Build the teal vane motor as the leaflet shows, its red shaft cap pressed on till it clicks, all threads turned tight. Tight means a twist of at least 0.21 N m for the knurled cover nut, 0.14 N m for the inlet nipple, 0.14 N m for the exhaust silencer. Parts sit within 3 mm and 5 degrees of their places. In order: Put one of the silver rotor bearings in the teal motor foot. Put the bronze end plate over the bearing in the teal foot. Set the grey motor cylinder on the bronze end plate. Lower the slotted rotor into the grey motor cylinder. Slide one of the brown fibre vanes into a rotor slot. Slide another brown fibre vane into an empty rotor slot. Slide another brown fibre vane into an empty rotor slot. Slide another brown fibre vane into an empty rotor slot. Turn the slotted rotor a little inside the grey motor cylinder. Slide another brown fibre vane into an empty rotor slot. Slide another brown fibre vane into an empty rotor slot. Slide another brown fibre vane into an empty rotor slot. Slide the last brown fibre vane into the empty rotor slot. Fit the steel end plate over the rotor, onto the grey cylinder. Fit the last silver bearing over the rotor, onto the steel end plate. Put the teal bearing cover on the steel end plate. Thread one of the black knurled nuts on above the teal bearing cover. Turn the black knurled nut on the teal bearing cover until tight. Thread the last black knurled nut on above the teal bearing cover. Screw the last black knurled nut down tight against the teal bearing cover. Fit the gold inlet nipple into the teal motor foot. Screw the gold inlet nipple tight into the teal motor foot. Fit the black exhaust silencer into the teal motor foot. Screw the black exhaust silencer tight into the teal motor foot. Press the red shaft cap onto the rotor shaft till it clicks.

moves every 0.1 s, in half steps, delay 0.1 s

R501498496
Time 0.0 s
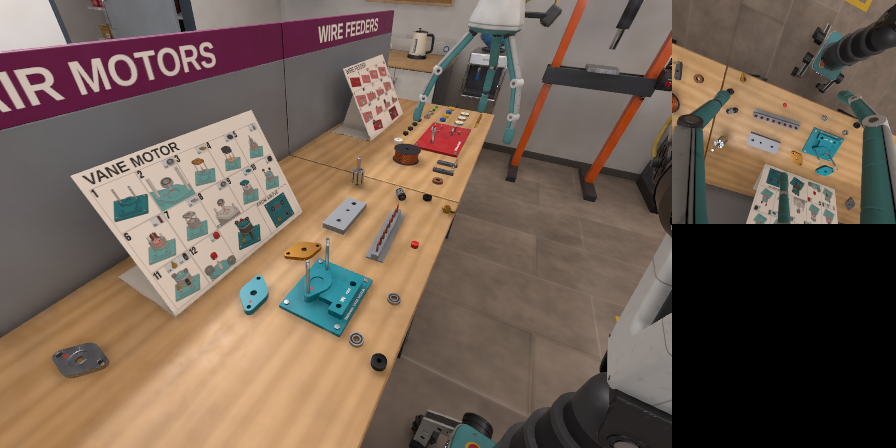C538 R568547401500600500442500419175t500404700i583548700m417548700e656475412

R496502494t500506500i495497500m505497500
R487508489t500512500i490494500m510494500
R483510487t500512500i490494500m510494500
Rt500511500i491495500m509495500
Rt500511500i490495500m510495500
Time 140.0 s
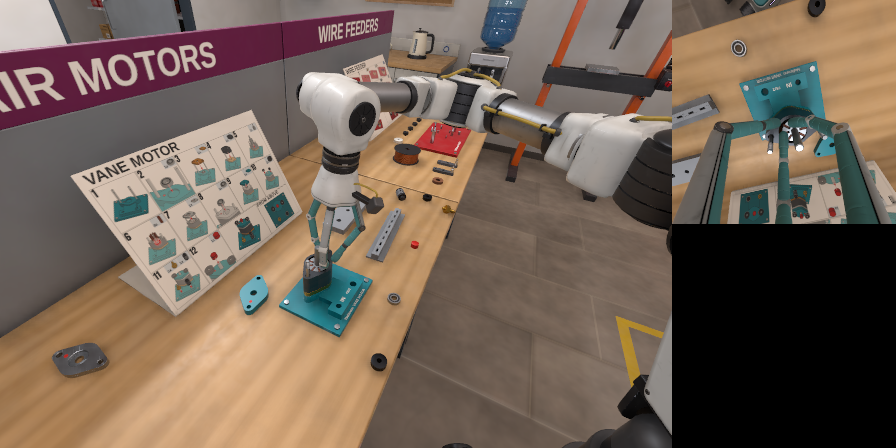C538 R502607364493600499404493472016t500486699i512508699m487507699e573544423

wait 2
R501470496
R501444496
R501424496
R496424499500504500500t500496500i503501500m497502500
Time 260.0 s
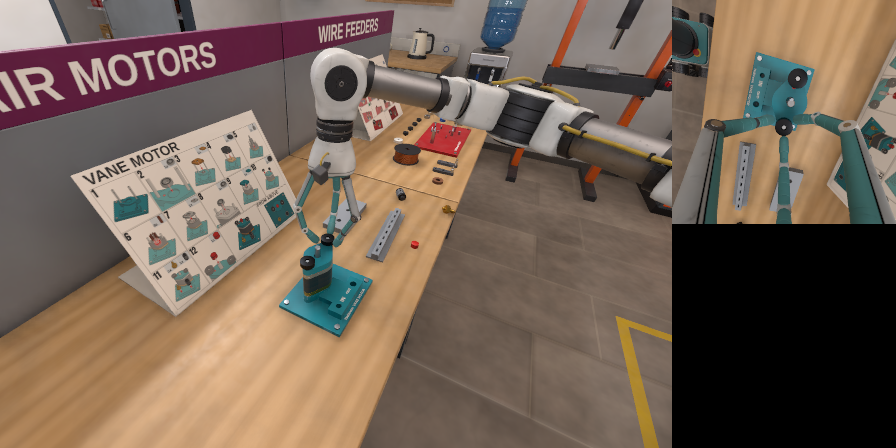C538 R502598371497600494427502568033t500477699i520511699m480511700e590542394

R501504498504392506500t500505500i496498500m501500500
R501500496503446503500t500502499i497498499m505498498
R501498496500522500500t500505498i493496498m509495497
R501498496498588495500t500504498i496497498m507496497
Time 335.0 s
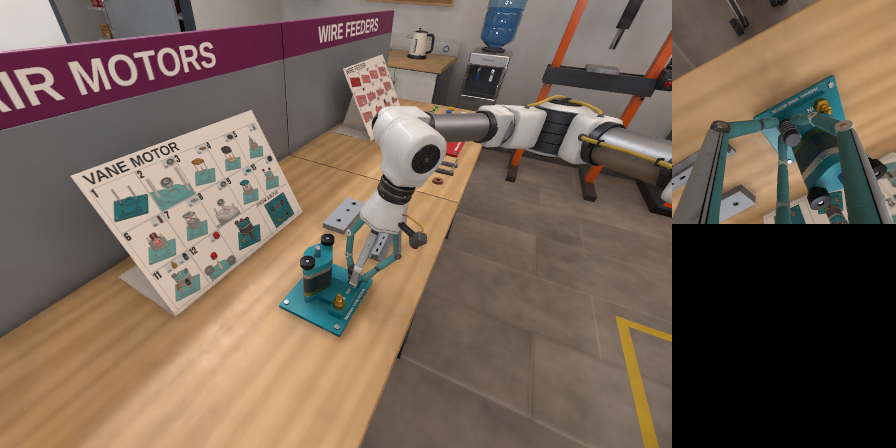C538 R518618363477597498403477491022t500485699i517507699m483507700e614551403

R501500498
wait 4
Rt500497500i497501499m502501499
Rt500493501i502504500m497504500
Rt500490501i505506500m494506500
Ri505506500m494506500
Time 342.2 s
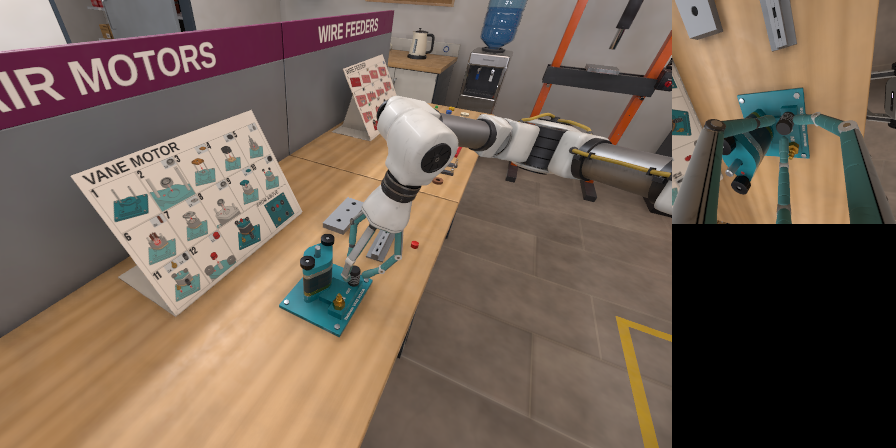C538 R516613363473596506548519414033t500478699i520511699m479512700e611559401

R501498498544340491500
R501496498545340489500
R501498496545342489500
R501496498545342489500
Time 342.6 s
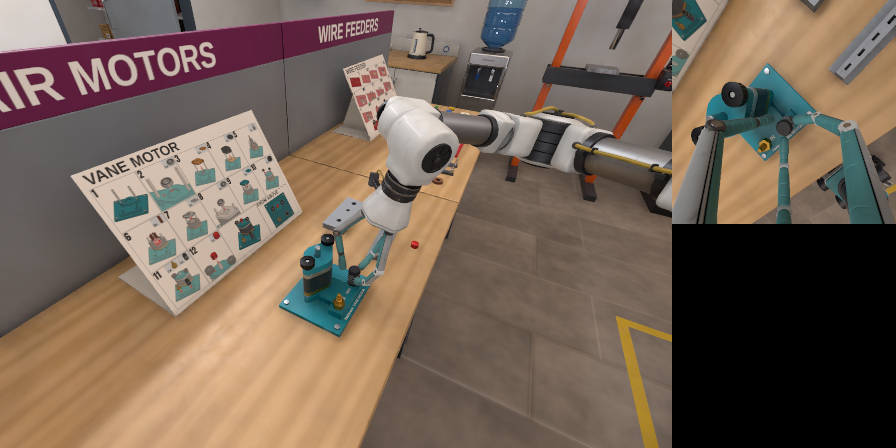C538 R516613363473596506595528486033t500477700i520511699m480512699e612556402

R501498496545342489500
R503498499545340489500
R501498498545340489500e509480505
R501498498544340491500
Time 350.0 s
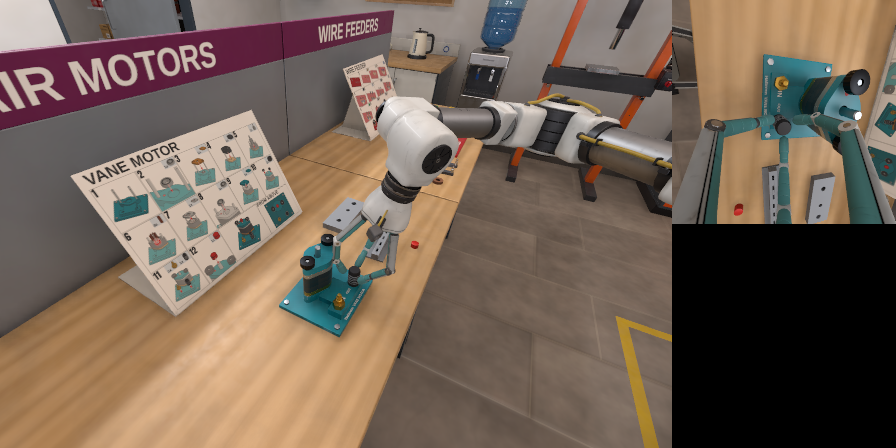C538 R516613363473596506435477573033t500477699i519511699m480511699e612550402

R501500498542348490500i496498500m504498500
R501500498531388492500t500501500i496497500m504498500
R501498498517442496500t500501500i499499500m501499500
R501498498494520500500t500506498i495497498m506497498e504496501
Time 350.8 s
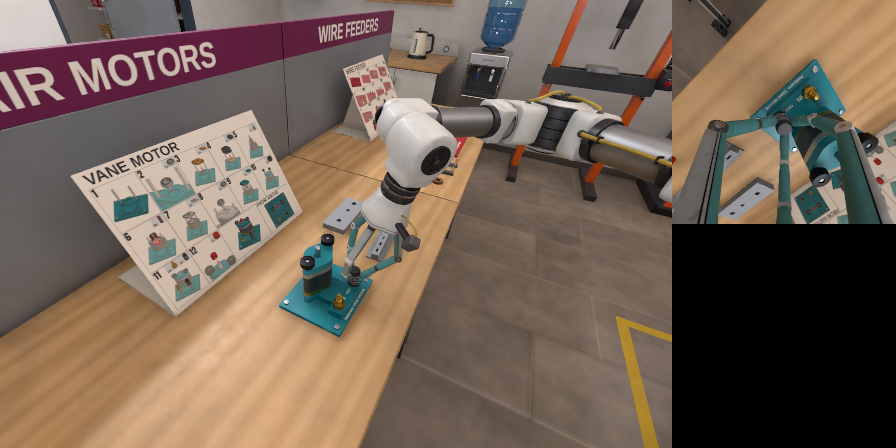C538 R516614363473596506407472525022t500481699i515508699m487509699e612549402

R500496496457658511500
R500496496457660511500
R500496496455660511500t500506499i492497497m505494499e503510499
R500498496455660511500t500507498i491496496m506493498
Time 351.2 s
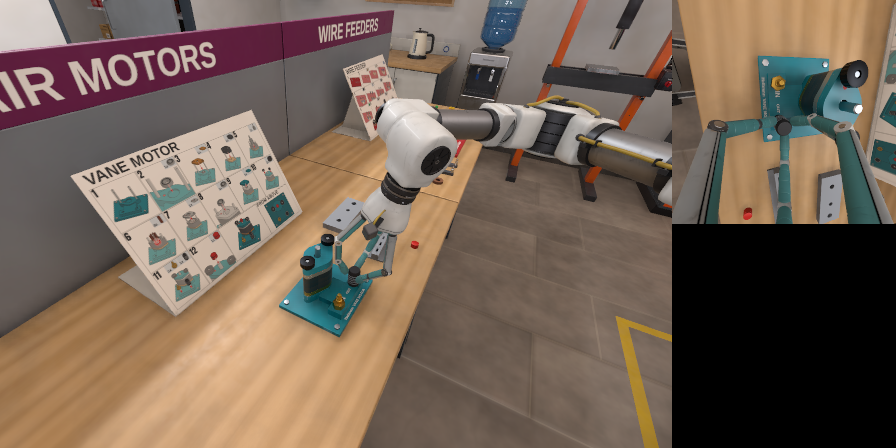C538 R516614363473596506461483590021t500482699i515508699m487509698e612551402

R500498496455660511500t500508498i490496496m507492498
R500498496455660511500
R500498496455660511500
R499500497457658511500m506491498
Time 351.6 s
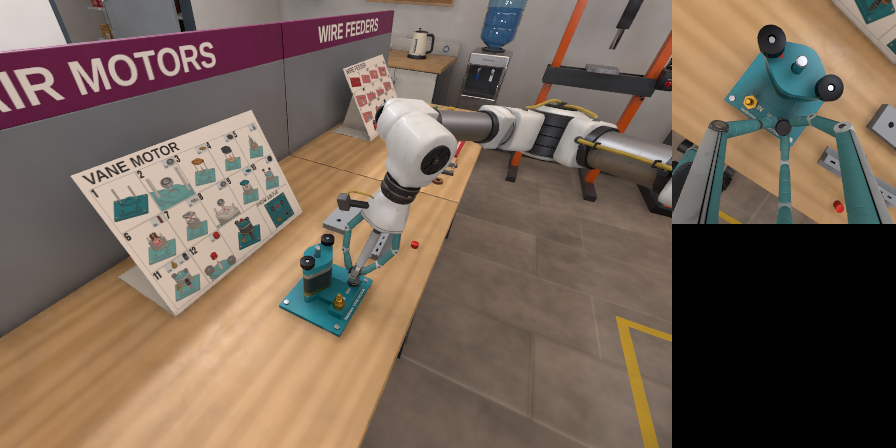C538 R516614363474596506544506589021t500482699i514508699m487510698e612553402

R499500497457658511500
R497500497457660511500e504514500
R497500497457660511500
R497500497457660511500i491498498m506490498
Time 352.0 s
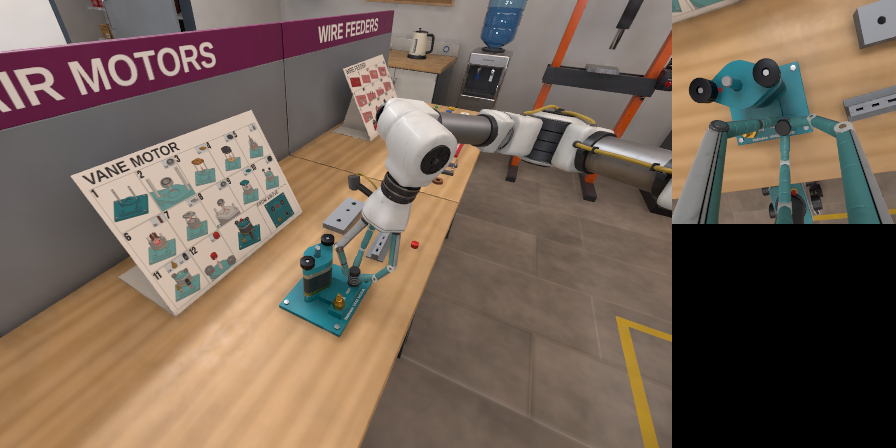C538 R516614363474596506595524522021t500482699i514508698m486510698e612556401

R497500497456660513500
R497500497456660513500m508488496
R497500497456660513500
R497500497455660511500e504516500
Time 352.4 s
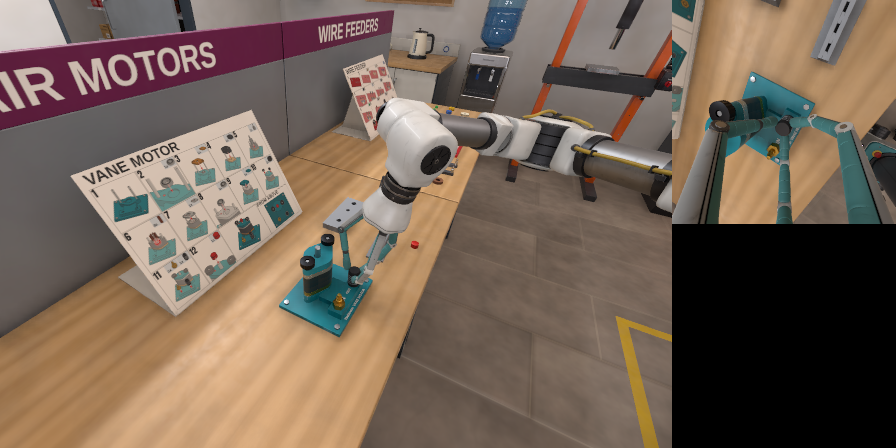C538 R516614363474596506574524437021t500483699i513509698m485509699e611558401

R497500497455660511500
R496500499455660511500
R496500499457660511500
R496500499457660511500t500506498m510491496
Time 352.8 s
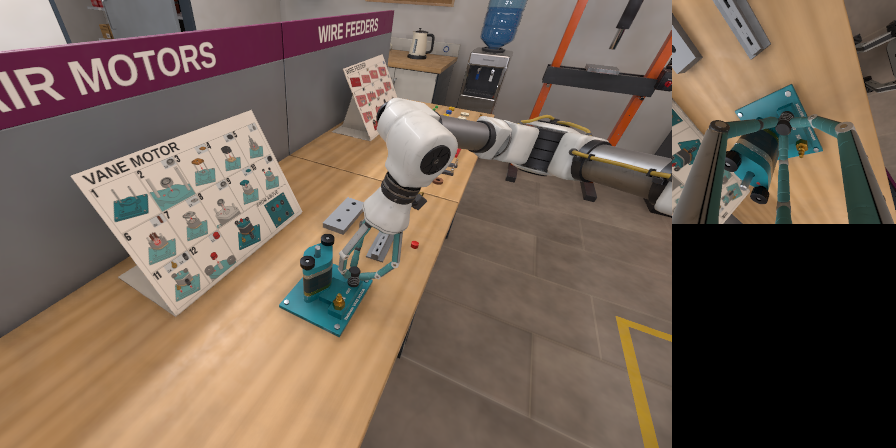C538 R516614362474596506497506400021t500483699i514509698m485508699e611561401

R498500499459652512500
R498502499469612509500
hold
Ri489497497m509492496
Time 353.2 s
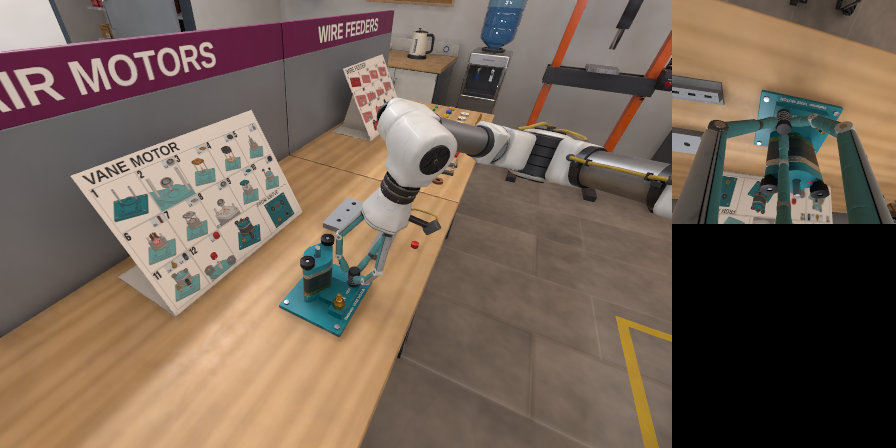C538 R516614363474596506427484434021t500483698i515509699m486508699e611564400

hold
hold
hold
R499498497t500504500i491498498m507494497
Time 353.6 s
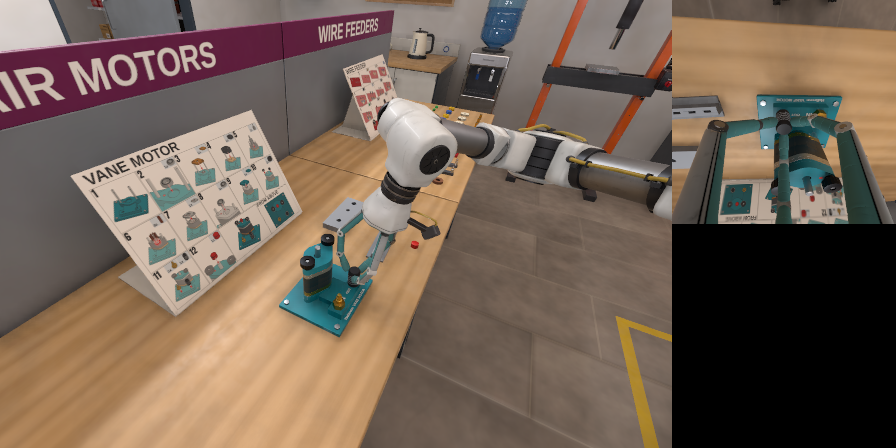C538 R516614363473596506420481444021t500483698i514509699m486508699e611565400

R499498497502492501500t500501500i497499499m502498499
R499498497514452497500t500499500i501500500m499500500
R499498497527406495500i501501500m499501500
R501498498537368493500t500499500i502501500m498501500e510474508
R501498498542350490500t500498500i502501500m498502500
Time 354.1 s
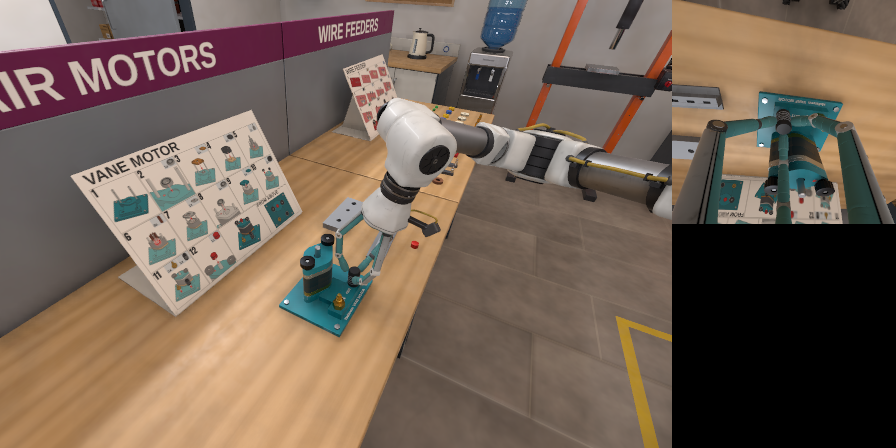C538 R516614363473596506432486429024t500481698i516510699m484508699e611564400

R503496499545344489500
R501498498545340489500t500499500m499501500
R501498498545340489500t500501500
R501498496545340489500
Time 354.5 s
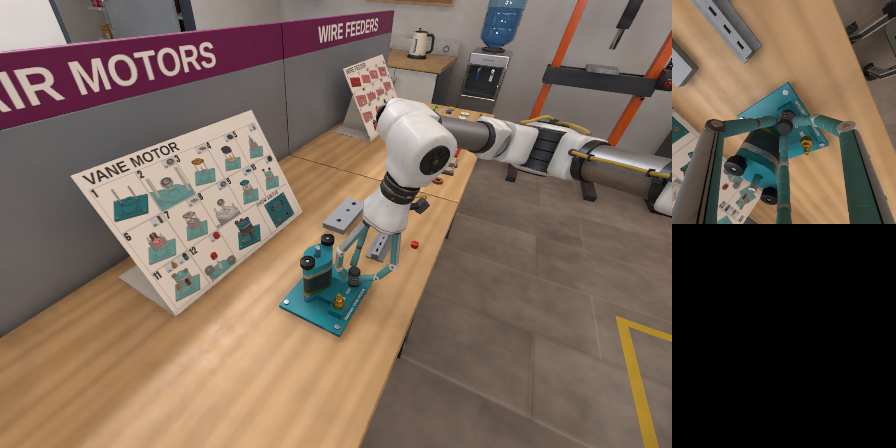C538 R516614363473596506506508401029t500479698i518511699m483510699e611560401

R501496496545340489500
R501496496544340491500
R501498498545342489500
R501498498545342489500i501500500m499500500
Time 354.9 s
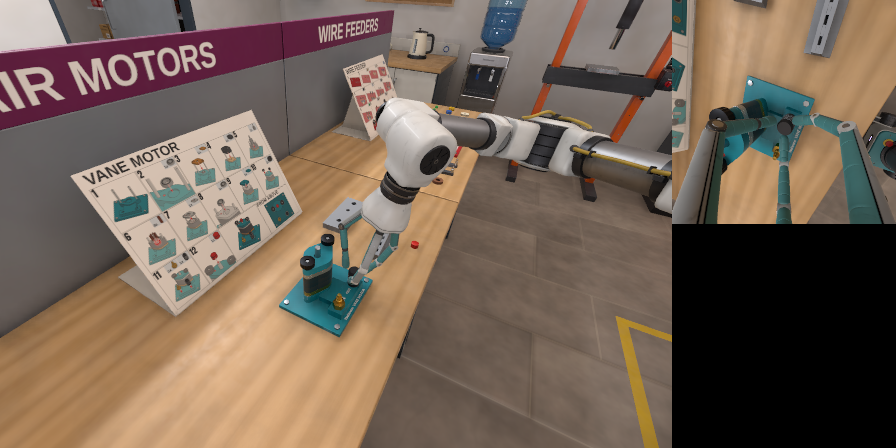C538 R516614362473596506579526445028t500480698i518511699m482510699e611558401

R501498498545342489500t500498500m498501500e507480505
R501498496545340489500t500497501i502501500
R501496498545340489500
R503496497543340489500m499501500
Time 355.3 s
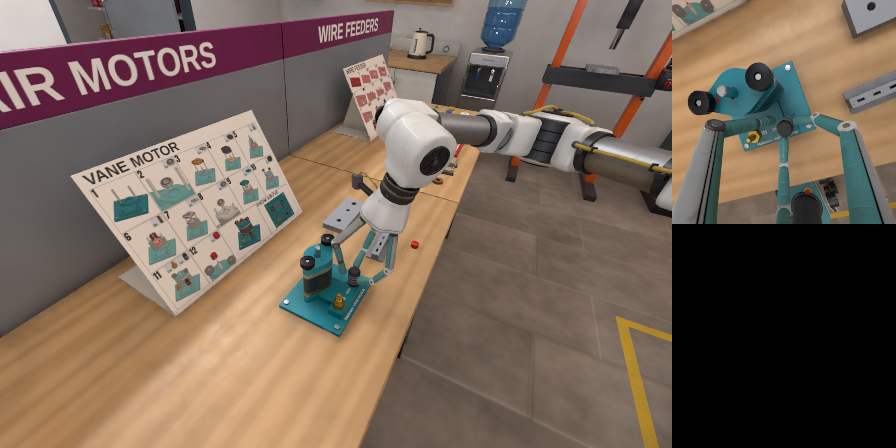C538 R516614363473596507592524530031t500478699i519511699m481511699e611555402

R501498498543340489500
R501498498542340490500
R501498498544340491500
R501498496544342491500e506484502
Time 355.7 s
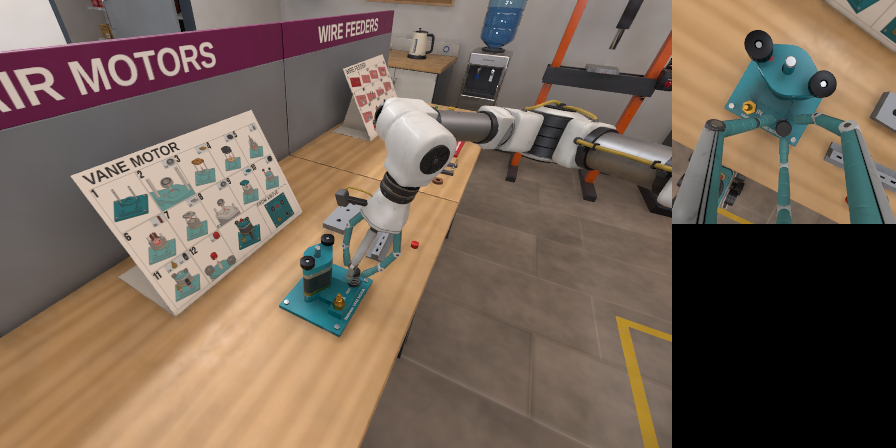C538 R516614363473596506536504593034t500477699i520512699m480512700e612553402

R501496496545342489500
R501496496545342489500
R501498498545340489500
R499500497545340489500t500502500i500498501m502499500
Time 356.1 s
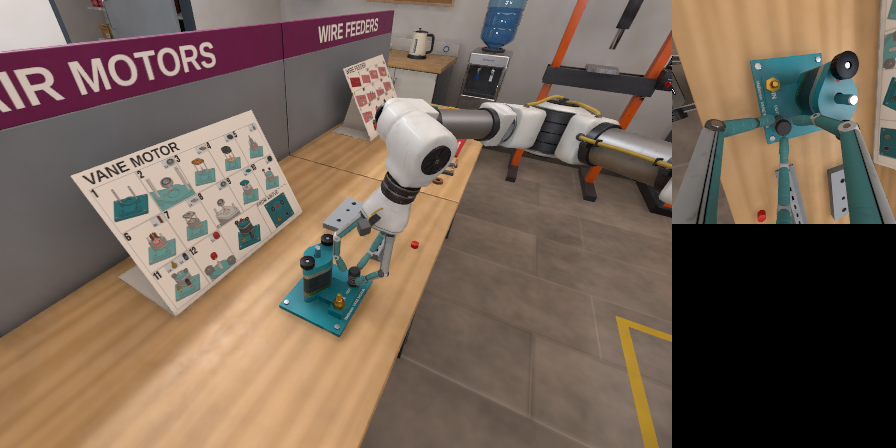C538 R516614363473596506453481586032t500477699i518512699m480512700e612550402

R501500498545340489500t500505500i497498500m504497500
R501500496542348490500i496497500m504497500
R501500498531388492500t500499500i496497500m504498500
R499498497517442496500t500501500i499500500m501500500
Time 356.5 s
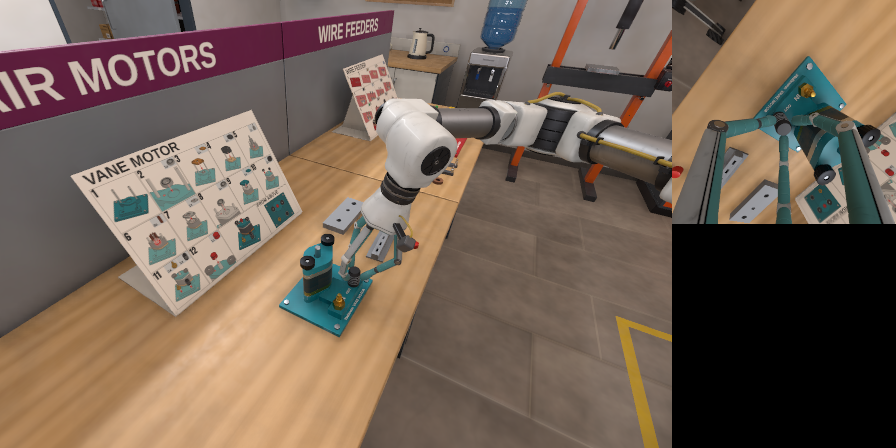C538 R516614363473596506405473515026t500480700i517510699m483509699e612549402

R501498498496522500500t500506498i495497498m506497498e502500501
R501498496476586506500t500508498i493496497m507496497
R501498498464630510500t500505499i496498499m503498499
R501498498458650510500t500505499i495498499m503497499
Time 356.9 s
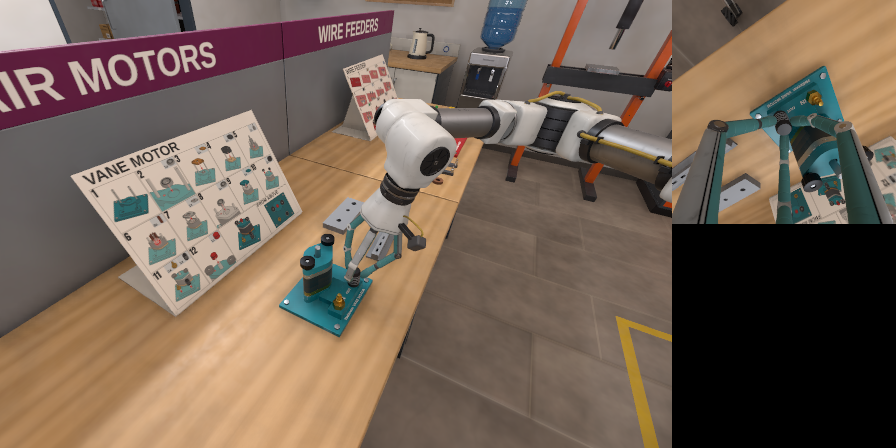C538 R516614363473596506404473506022t500481699i515508699m486509699e612549402

R500498496457656511500t500506499i494497498m504496499e504510501
R500498496455658511500t500507498i493497497m504496498
R500496496457660511500i492497497m505495498
R500496496455660511500t500507498i491496497m506494498
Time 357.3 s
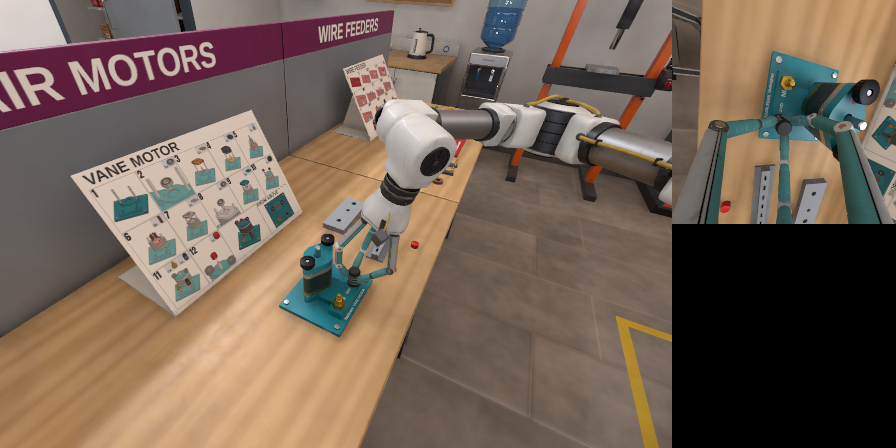C538 R516614363473596506442479579022t500481699i515508699m486509699e612551402

R500496496455660511500t500508498i490496497m508493498
R500498496455660511500i490496496
R500498496455660511500e504512500
R498498495457660511500m507492497
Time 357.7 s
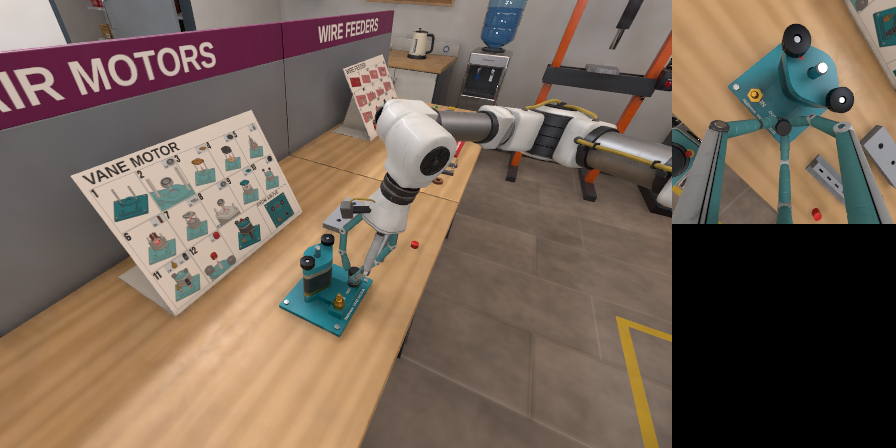C538 R516614363474596506524500597021t500482699i514508699m487510698e612553402

R497498497457660511500
R497500497457658511500
R497500497456658513500i490497497m506490498
R499500497456660513500
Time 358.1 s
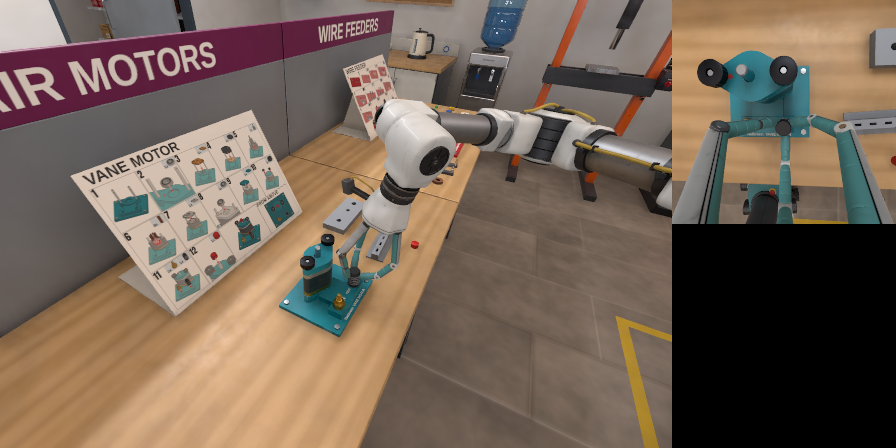C538 R516614363474596506588521542021t500483699i514508698m486511698e611555402

R499500497457660511500
R498500495455660511500e504512500
R498500495455660511500i492497498m509489497
R497500497457660511500
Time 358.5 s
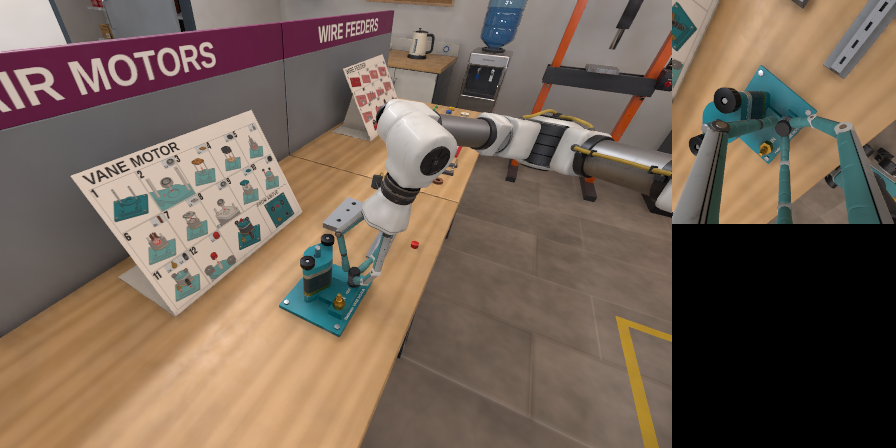C538 R516614363474596506586526456021t500483699i513509698m485510699e611558401

R497500497457660511500
R497500497457660511500
R496500499456660513500
R496500499456660513500
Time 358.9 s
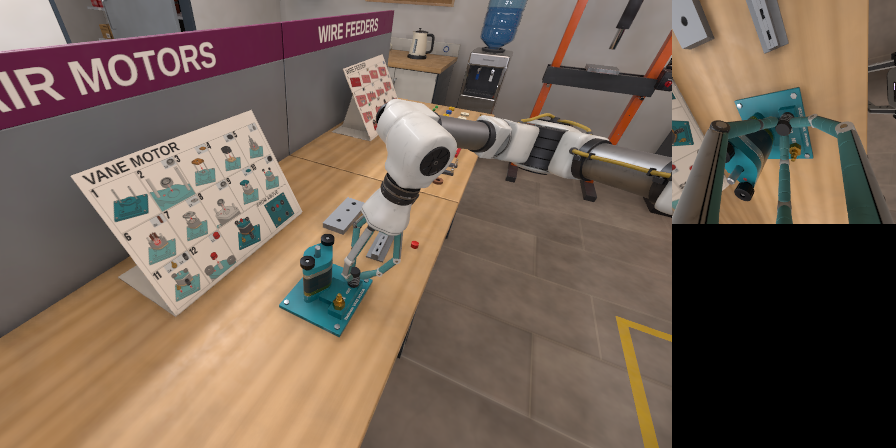C538 R516614363474596506519512403020t500483699i514509697m486509700e611560401

R496500499456660513500
R496500499457652511500
R496500499469612508500t500506498i489498497m509491495
hold
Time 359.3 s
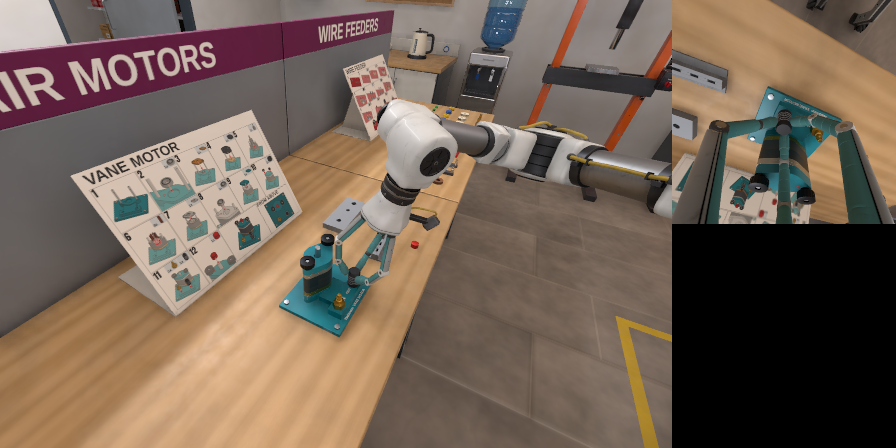C538 R516614363473596506438488422021t500483699i515508698m486509700e611564400

R499500497492526503500
hold
R499500497499502502500
hold
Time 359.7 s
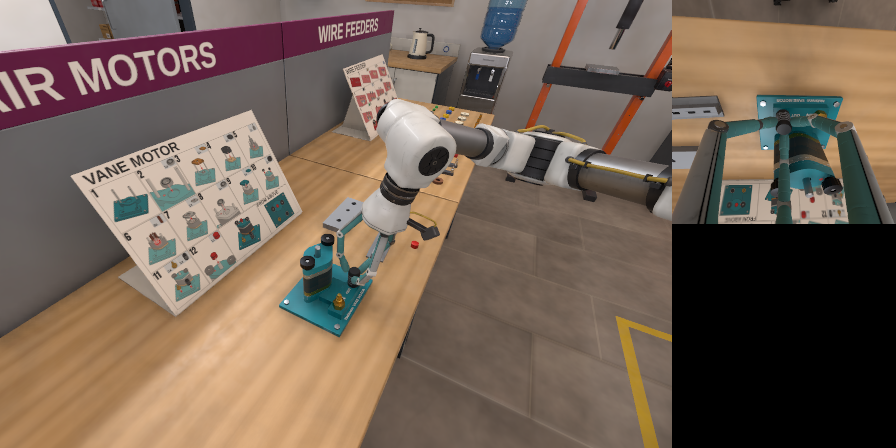C538 R516614363474596506420482444021t500483698i514509698m486509699e611565399

hold
R499498497t500505499i492499498m507494497
R499496497502492501500t500502500i497500500m502498499
R499496497513454499500t500499500i501500500m499500500e509486505
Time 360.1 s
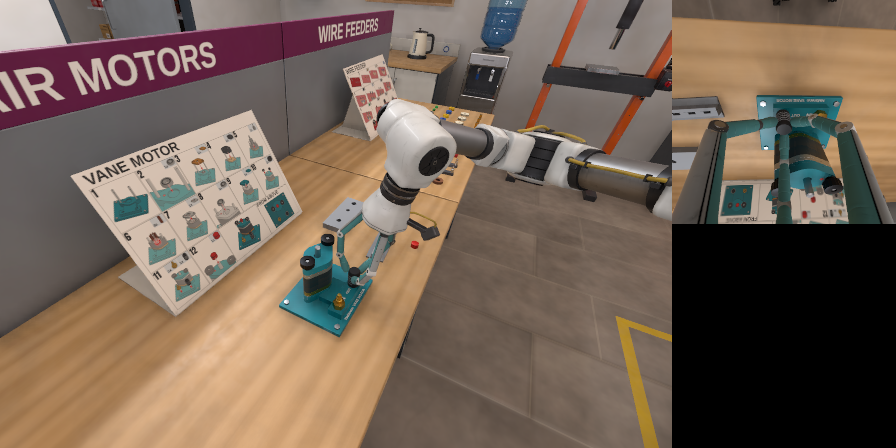C538 R516614363474596506419482444021t500483698i514509698m486509699e610565399

R499496497525410497500t500499500i501500500m499501500
R499498497534374494500t500498500i502501500m499501500
R501498498540358492500t500498500i502501500m498502500
R501498498540352490500m498501500
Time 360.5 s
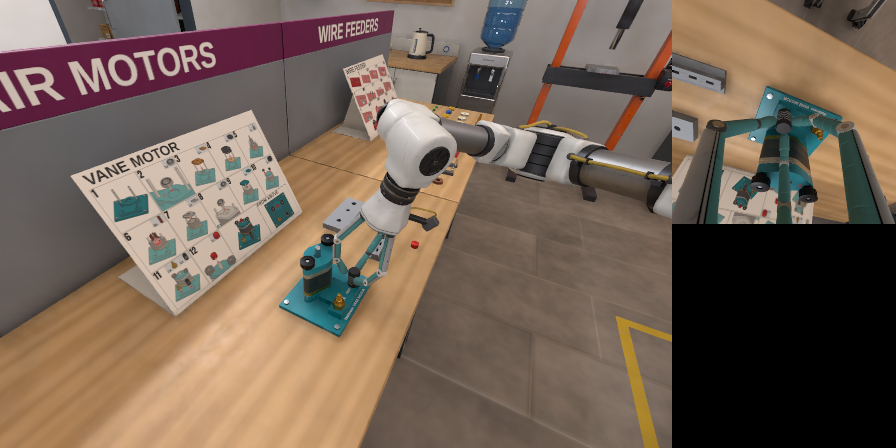C538 R516614362473596506452492412026t500480699i516510699m485510700e611563400

R501498498542352490500t500500499
R501498498542350490500t500501500
R501498498542350490500t500501500
R501496498542350490500i500499499
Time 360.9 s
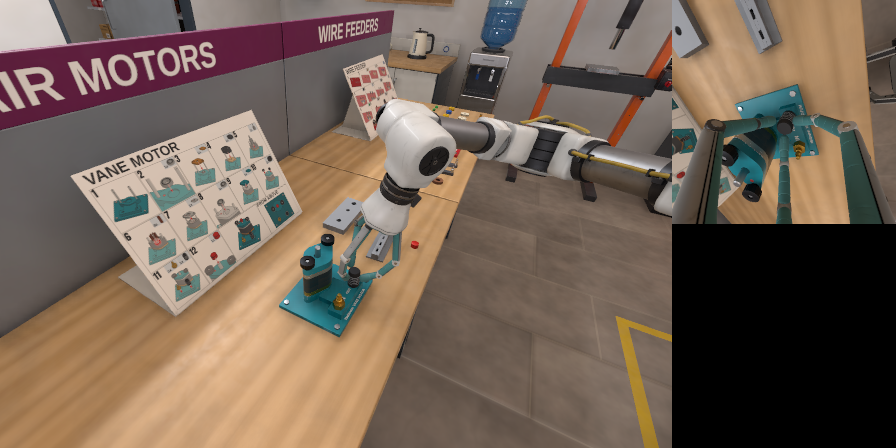C538 R516614363473596506530514406028t500480698i518512699m483511700e611561401

R501498496542350490500e505480504
R501496496542350490500
R501496496542350490500
R501496498542350490500m498501500
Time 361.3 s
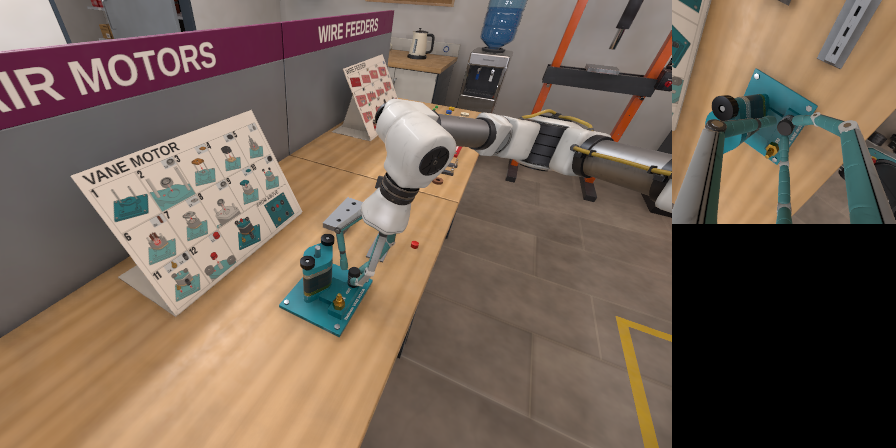C538 R516614363473596506589527462028t500480698i518511698m483511700e611558401

R501498498542350490500t500498501i501501501m497501500
R503498499542352490500i502501501
R503498499542352490500t500498501
R501498496540350490500t500498500e507482505
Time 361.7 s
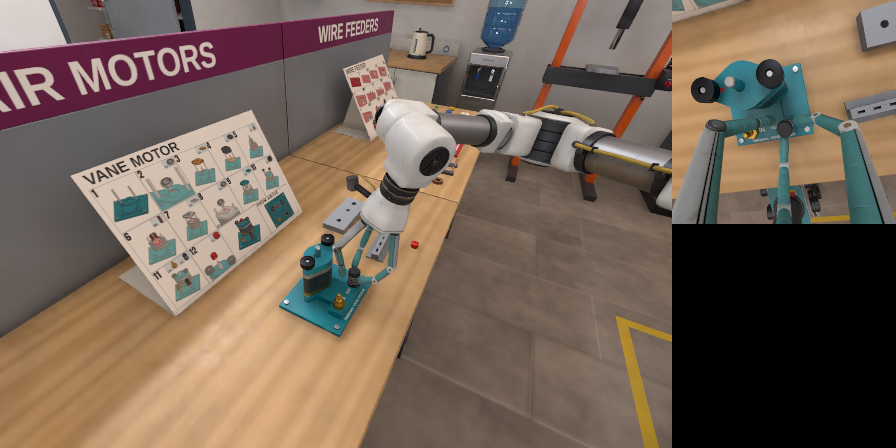C538 R516614363473596507587521544032t500478699i519512699m480511700e611555401

R501500496540350490500t500502500i499499500m503498500
R501500498540350490500t500505500i497498500m505497500
R501500498540358492500
R501500498530396494500t500505500i497498500m500501499
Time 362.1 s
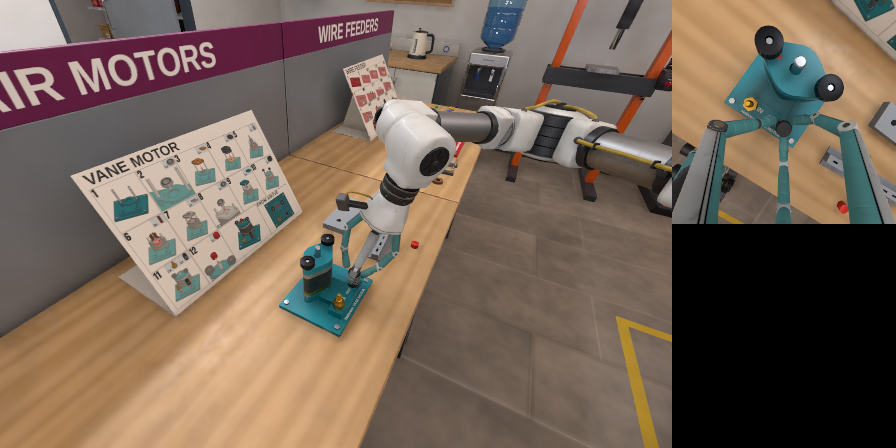C538 R516614363473596506528502596027t500481699i518510699m482509700e612553402

R500498496516446498500t500500501i497498500m500501499
R501498498496514500500t500499500i497498501
R501498498480570503500t500503499i498499500m504498500
R501498498469608508500t500509497i494496497m509495497
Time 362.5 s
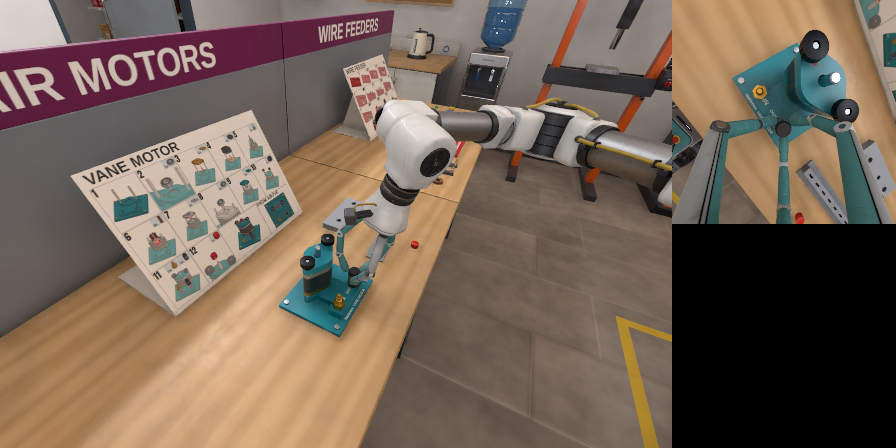C538 R516614363473596506502494600025t500481700i514508700m482510699e612552402

R501498496467624509500t500511497i490495496m512493497
R501498496465630508500m510492496e503510499
R501498496465630508500m509491496
R499498497464632510500m508490497
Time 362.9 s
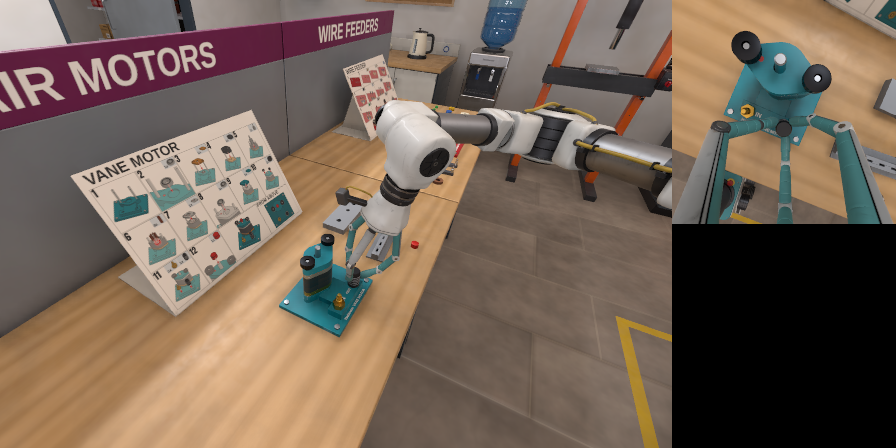C538 R516615363474596506562512577021t500484699i514507699m485511699e612554402

R500496496464632510500i490497497m508489497
R500496496464632510500
R500498496464626510500
R498498495474592507500
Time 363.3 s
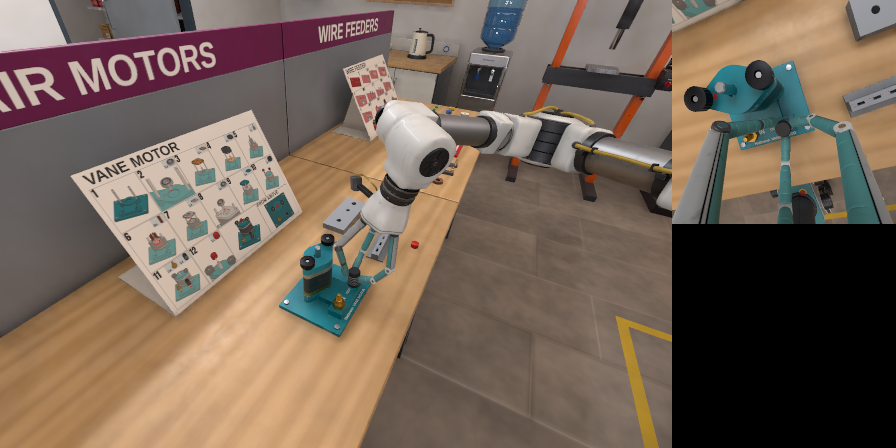C538 R516615363474596506596525515021t500484699i513507698m485512699e612556401

R498498495485554505500i491498498m507487496
hold
hold
hold
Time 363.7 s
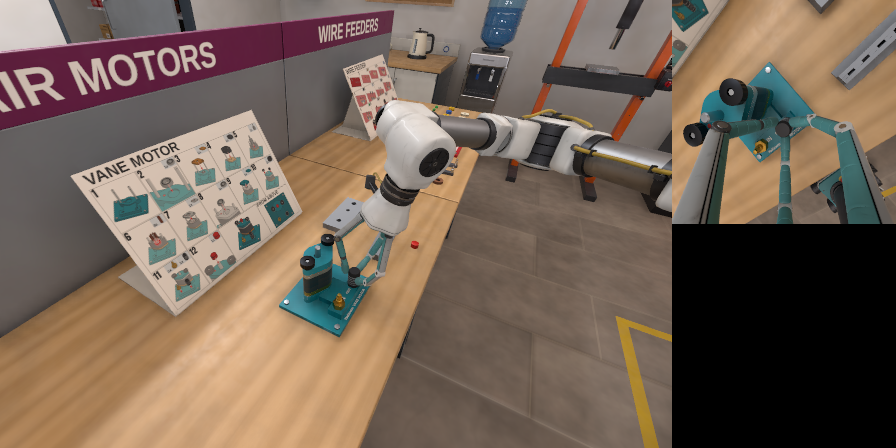C538 R516615363474596507595527482020t500484699i513508698m485511699e611557401

hold
R498496495488540504500e507498503
R498496495476582508500
R498496495467618509500t500509497i492499499m507486496
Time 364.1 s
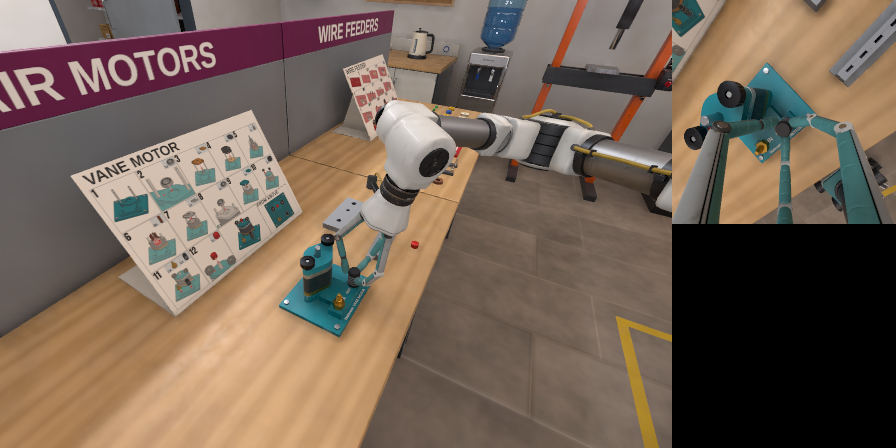C538 R516615363474596507592527472021t500484699i513508698m485511699e611557401

R498498495464626510500
R498498495474596507500
Rt500508497i489500498m509491496
hold
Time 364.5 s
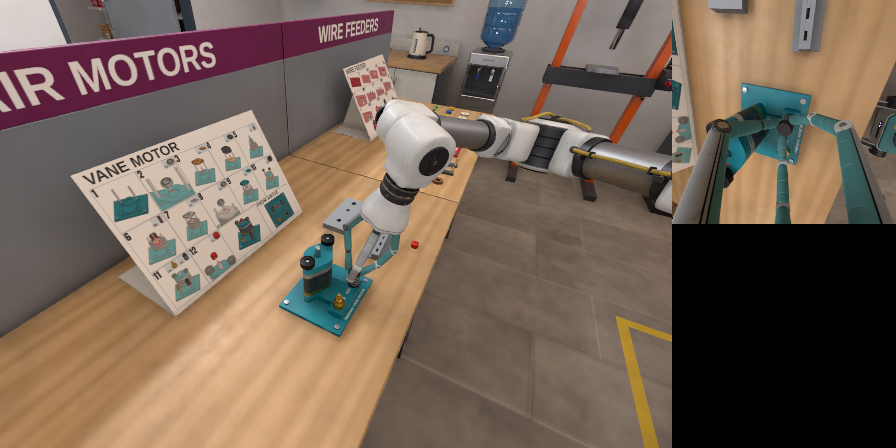C538 R516614363474596506558521421020t500485699i516506698m484506699e611559401

R500500496497508501500i487503498m509494497
hold
Rm510495497
hold
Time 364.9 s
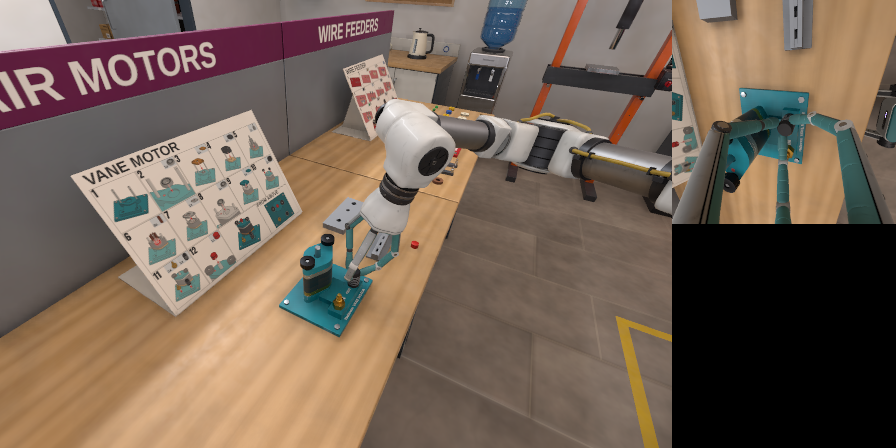C538 R516614363474596506553520417020t500486699i517506698m484507699e611559401

R500500494497506501500
R500500494488540504500
R500500494478582507500t501506498i486503498m511495496
R500500494469616509500
R500500494465624508500e506514500
